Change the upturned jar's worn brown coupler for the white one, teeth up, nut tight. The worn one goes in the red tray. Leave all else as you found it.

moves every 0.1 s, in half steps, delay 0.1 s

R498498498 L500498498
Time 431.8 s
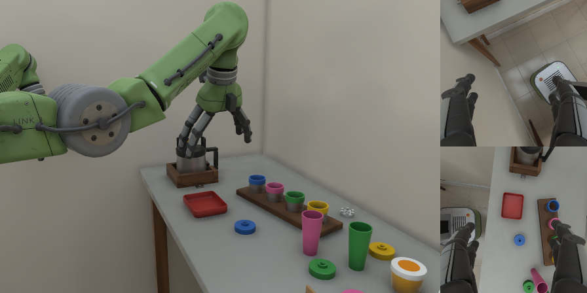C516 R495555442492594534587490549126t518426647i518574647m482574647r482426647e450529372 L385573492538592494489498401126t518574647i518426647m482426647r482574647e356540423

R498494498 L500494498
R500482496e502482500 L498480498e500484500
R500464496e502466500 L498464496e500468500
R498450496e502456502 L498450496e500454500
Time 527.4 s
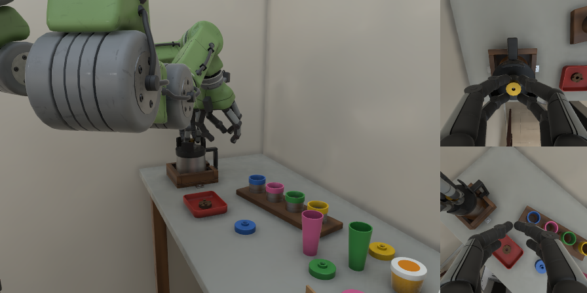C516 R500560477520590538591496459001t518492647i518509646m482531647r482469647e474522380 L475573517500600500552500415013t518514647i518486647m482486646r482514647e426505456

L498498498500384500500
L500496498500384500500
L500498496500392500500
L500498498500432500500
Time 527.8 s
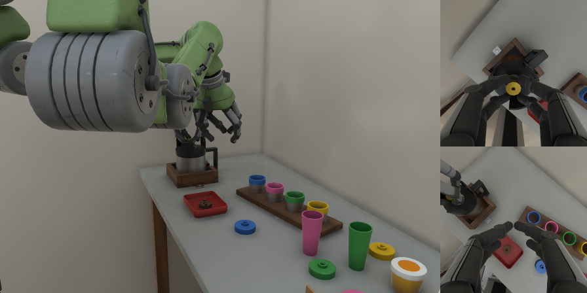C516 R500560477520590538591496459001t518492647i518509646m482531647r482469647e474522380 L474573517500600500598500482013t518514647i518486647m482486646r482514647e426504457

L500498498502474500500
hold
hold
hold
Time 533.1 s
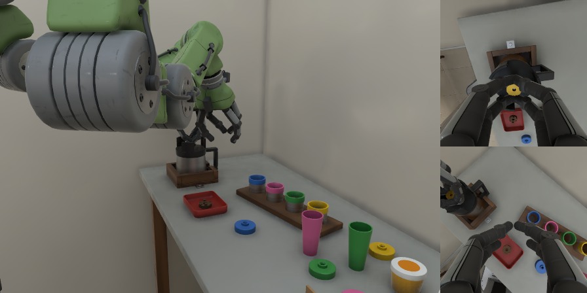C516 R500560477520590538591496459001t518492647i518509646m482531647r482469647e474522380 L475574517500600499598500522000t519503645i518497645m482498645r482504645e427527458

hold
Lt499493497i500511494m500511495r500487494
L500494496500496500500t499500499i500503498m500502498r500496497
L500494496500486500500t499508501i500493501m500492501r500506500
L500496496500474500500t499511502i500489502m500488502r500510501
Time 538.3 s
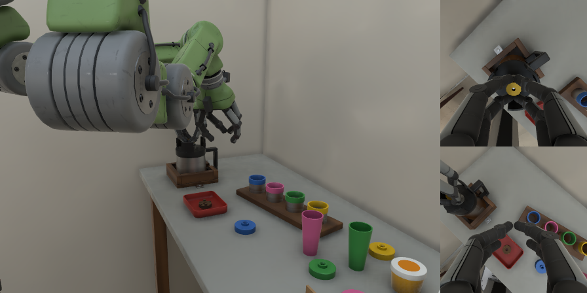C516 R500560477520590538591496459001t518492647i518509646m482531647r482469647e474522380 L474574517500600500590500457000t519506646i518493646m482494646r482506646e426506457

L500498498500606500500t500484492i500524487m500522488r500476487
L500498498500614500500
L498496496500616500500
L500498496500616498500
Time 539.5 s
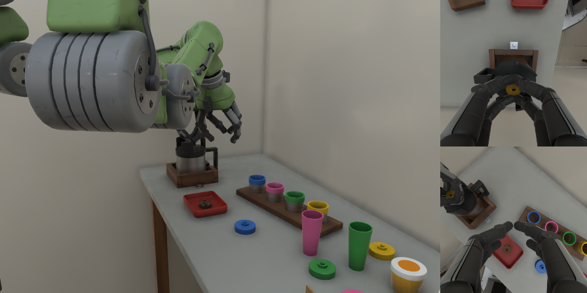C516 R500560477520590538591496459001t518492647i518509646m482531647r482469647e474522380 L474574517500600500401500484000t519503645i518496645m482497644r482504646e426516457

L500498498500616500500
L500498496500616500500
L500496496500616500500
L500496496500616500500
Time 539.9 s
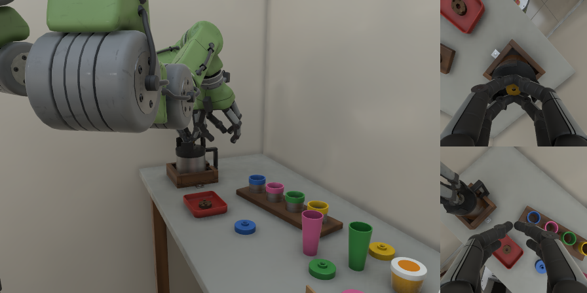C516 R500560477520590538591496459001t518492647i518509646m482531647r482469647e474522380 L474574517500600500423500564000t519503645i518496645m482497644r482504646e426520457

L500498498502616500500
L498498498502616500500
L498498496500616500500t499491496i500516492m500513494r500483492
L500498496500616500500r500482491
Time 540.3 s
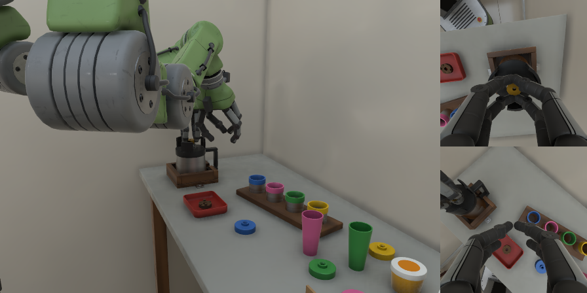C516 R500560477520590538591496459001t518492647i518509646m482531647r482469647e474522380 L474574517500600500498500600000t520503645i518494646m482497645r482506647e426523457

L500498498500616500500t499490495i500518491m500514493r500481490
L500500498500616500500t499491495i500518491m500512494r500483491
L500500498502616500500t499490495i500521489m500514493r500479489
L500500498502616500500t498488494i500525487m500516491r500476487
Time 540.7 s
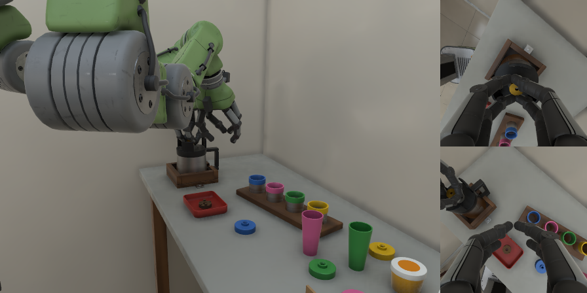C516 R500560477520590538591496459001t518492647i518509646m482531647r482469647e474522380 L474573517500600500574500567000t520502645i518492647m482498644r482507647e427526458

L500500498500608500500t498487493i500527485m500519489r500473485
L500500498500568500500
L502500498500526500500
L502500496
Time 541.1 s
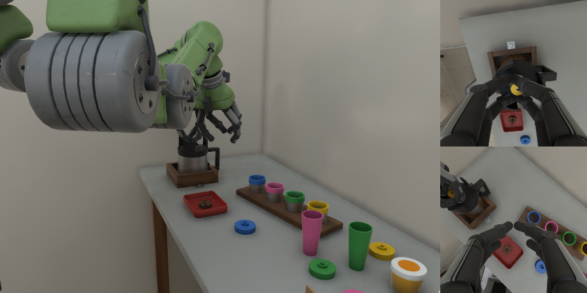C516 R500560477520590538591496459001t518492647i518509646m482531647r482469647e474522380 L474573517500600500598500521000t520502645i518492647m482498644r482508647e427527458

hold
Lr500473485
L502500496500498500500t499493495i500519490m500512493r500480489
L502500496500494500500t499504499i500505496m500499499r500495495
L502500496500486500500t499511501i500495499m500489502r500505499
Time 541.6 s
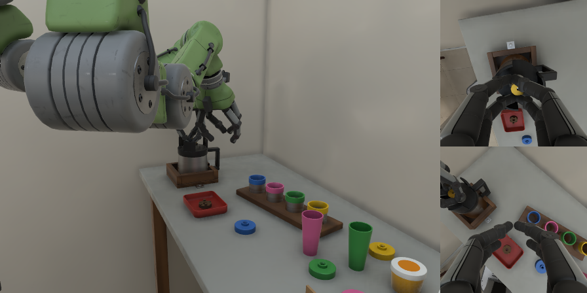C516 R500560477520590538591496459001t518492647i518509646m482531647r482469647e474522380 L474573517500600500597500523000t520503644i518492647m482497644r482508647e427527458

L502500496500474500500t499511502i500493500m500489502r500506499
L502500496500452500500t499511503i500492501m500491502
L502500498500432498500t498512504i500491502r500505501
L502500498500418498500t498512504i500491502m500496501
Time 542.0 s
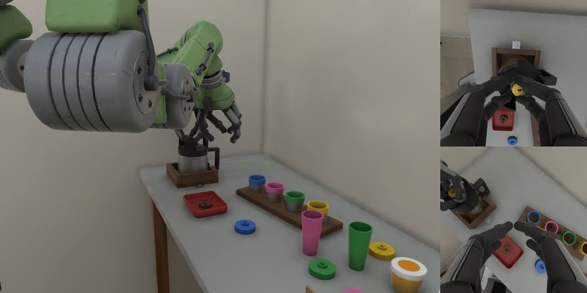C516 R500560477520590538591496459001t518492647i518509646m482531647r482469647e474522380 L474573517500600500585500552009t519511646i518487646m482489645r482511646e427526458

L500500498500410500500t499509503i500497501m500496502r500505502
L500500498500408500500i500501500r500505501
L500498498500410500500t500499500i500503500m500499501
L498498498500410500500t500495499r500499500
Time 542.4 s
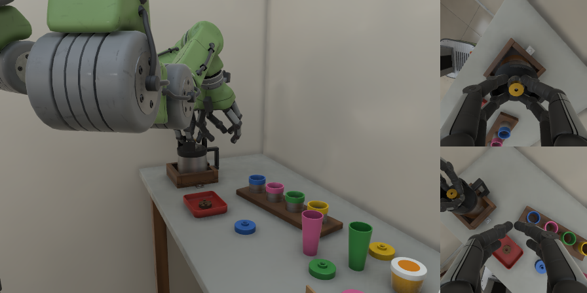C516 R500560477520590538591496459001t518492647i518509646m482531647r482469647e474522380 L475574517500600500535500594019t518519648i518485647m482485647r482516647e427523457

L498498496500410500500m500501500
L498498496500410500500t500496499
L498498498500416500500r500498499
L498498498500446500500r500498499
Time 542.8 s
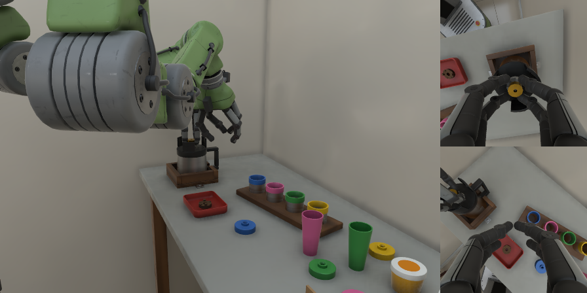C516 R500560477520590538591496459001t518492647i518509646m482531647r482469647e474522380 L475574517500600500471500596012t518514647i518486647m482486647r482515647e426520457

hold
hold
L500498498500500500500
hold
Lt500496500i500503500m500504500
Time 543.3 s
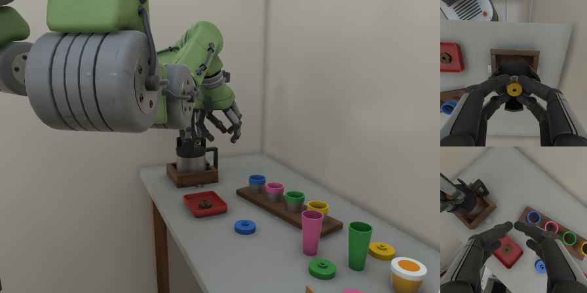C516 R500560477520590538591496459001t518492647i518509646m482531647r482469647e474522380 L474574517500600500462500592012t518514647i518486647m482486647r482514646e426520457

Lt500494500i500505500m500506500r500501500
L498498496500502500500t500494500i500506500m500506500
L498498496502506500500t501494499i500506499m500506499
L500498498502508500500i500506499m500505499
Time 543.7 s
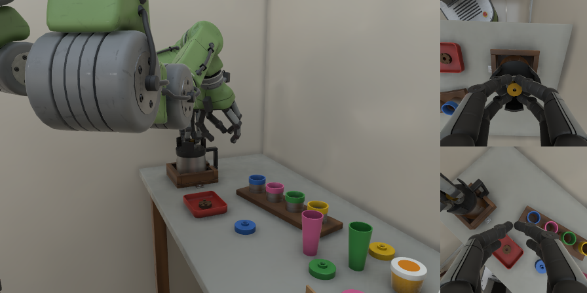C516 R500560477520590538591496459001t518492647i518509646m482531647r482469647e474522380 L474574517500600500464500593000t518507647i518492647m482492647r482514646e426520457

L500498498500516500500t500496498i500505498m500507497r500494498
L500498498500526500500t500492496i500511495m500512494r500488496
L500498498500546500500t500491496m500512495r500488496
L500498496500568500500t500491496i500512494m500511495r500490496
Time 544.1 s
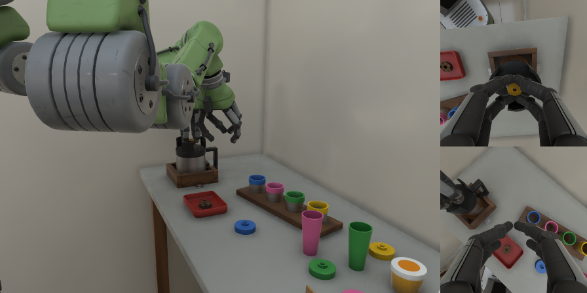C516 R500560477520590538591496459001t518492647i518509646m482531647r482469647e474522380 L475574517500600500484500599000t519505646i518494646m482498644r482508644e426521457

L500496498502590500500t500490495i500514493m500511494r500490495
L498496498502606500500t499491495i500515492m500512493r500487494
L500496496500614500500i500515492m500511494
L500498496500616500500
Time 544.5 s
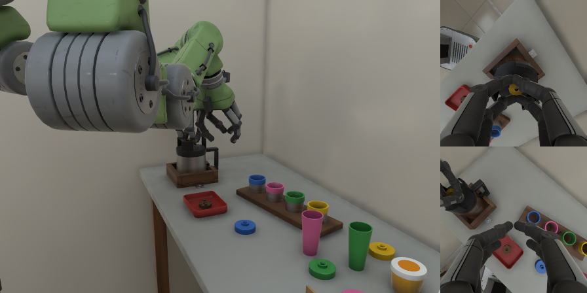C516 R500560477520590538591496459001t518492647i518509646m482531647r482469647e474522380 L474573517500600500555500584000t520502645i518494646m482502643r482510645e426524457

L500500498500616500500t499491496i500518492m500510495r500484493
L500500498500610500500t499491495i500522489m500511493r500480490
L502502498500570500500t499489494i500524487m500514491r500478489
Lt499486492i500525486m500515491r500478489
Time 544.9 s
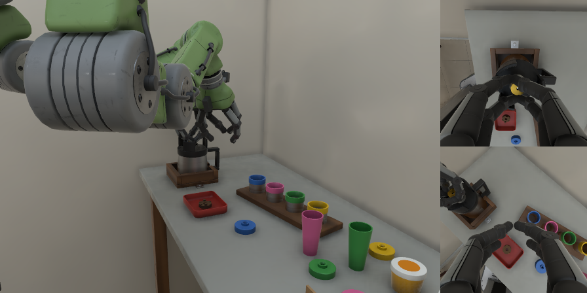C516 R500560477520590538591496459001t518492647i518509646m482531647r482469647e474522380 L474573517500600500596500527000t519502645i518492647m482502642r482510645e427526458

Lt499488494i500523488m500513493r500480491
Lt499487493i500526486m500515491r500478489e500508500
L500500496r500477488
hold
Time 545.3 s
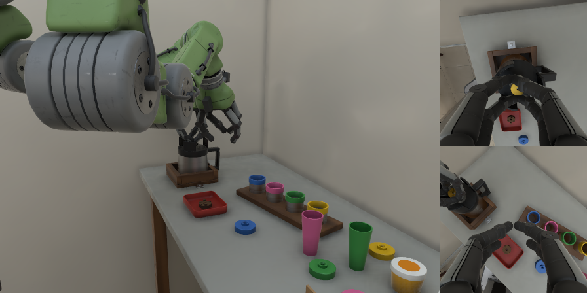C516 R500560477520590538591496459001t518492647i518509646m482531647r482469647e474522380 L474573517500600500597500526000t519502645i518492646m482502643r482511646e427527458

hold
Li500525487r500477488
Lt499495496i500516491m500507496r500485492
Lt499510500i500499497m500489501r500500497
Lt499520502i500487500m500477504r500510500
Lt499520503i500483501m500477504r500511501
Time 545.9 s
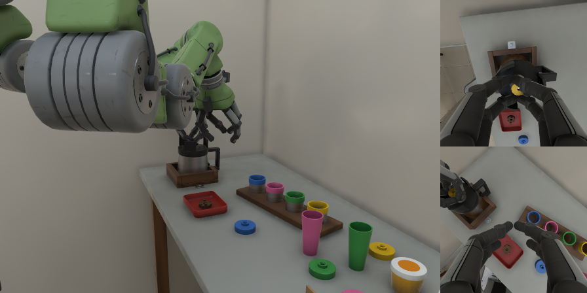C516 R500560477520590538591496459001t518492647i518509646m482531647r482469647e474522380 L474573517500600500597500526000t519505643i518492644m482493644r482513645e427526458

L502500496500502500500t499521504i500480503r500512502
Lt499521504i500480503r500509501
Lt500506501i500493501r500503500
Lt500499500i500496501
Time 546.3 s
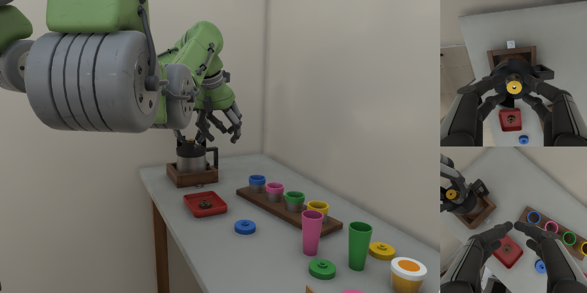C516 R500560477520590538591496459001t518492647i518509646m482531647r482469647e474522380 L475574517500600500597500525035t518527647i518475646m482477647r482525647e427527458

Lt500498499i500501500m500503499r500496499
L496494498t500491497i500512497m500512496r500486496
L498478498t500485495i500521493m500521492r500478492
L498460498502498498500i500520493r500481493
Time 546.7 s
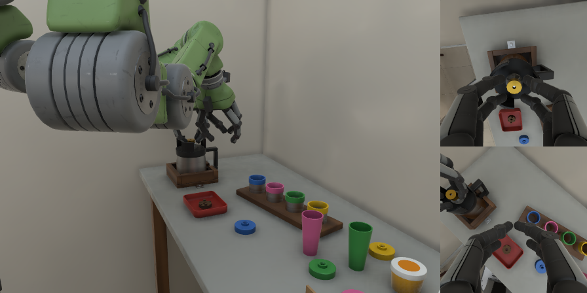C516 R500560477520590538591496459001t518492647i518509646m482531647r482469647e474522380 L474572517500600500597500525017t518518644i518485644m482487643r482513643e427526458

L494444494506492494500t500505502i500492502m500490503r500510503
L487438489509484488500t500511504i500485505
L479446483515476481500
L473456481519470477500i500493502m500493502
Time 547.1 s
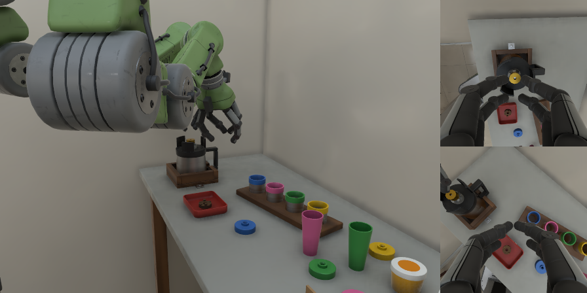C516 R500560477520590538591496459001t518492647i518509646m482531647r482469647e474522380 L472560515509599508593489535027t518522646i518480646m482480646r482521646e422525453

L473462481519468475500
L475466481519470475500
L477472483517472479500
L481476487513476483500
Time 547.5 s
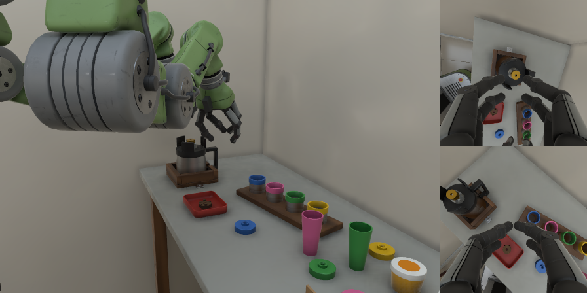C516 R500560477520590538591496459001t518492647i518509646m482531647r482469647e474522380 L467553512522594525579467552030t518523647i518477646m482477647r482523646e413532443

L488480491509484488500
L492488492508490492500
L496494494504494496500
hold
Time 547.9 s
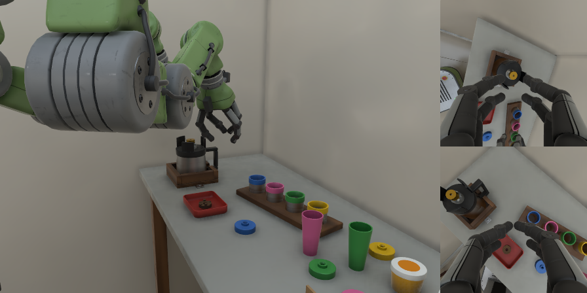C516 R500560477520590538591496459001t518492647i518509646m482531647r482469647e474522380 L465550511527591533571459556030t518523647i518477646m482477647r482523646e410535439

hold
hold
Rt500489500i500507500 Le502510504
Ri500506499
Rt500488500i500506499
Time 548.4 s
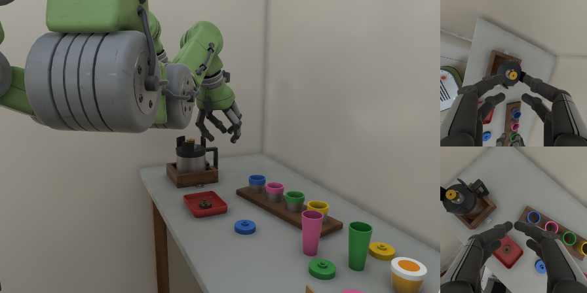C516 R500560477520590538591496459009t518487647i518511646m482531647r482469647e474522380 L465550511526591533571459557030t518523647i518477646m482477647r482523646e410535439

Rt500486500i500508500
Rt500488500i500509501
Ri500510501
Ri500510501
